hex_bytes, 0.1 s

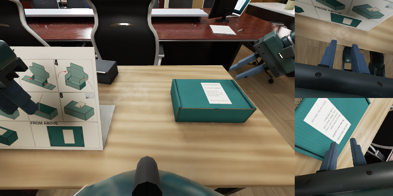R 299 231 364, -50 79 35, -65 -61 45, 26. L -246 182 164, 0 100 8, 100 0 -1, 30. Base. Head 0 44. Camera 396, 0 69 72, 100 0 0

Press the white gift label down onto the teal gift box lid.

80679E72E8008008008AD800800800800800800B9D800800800800800
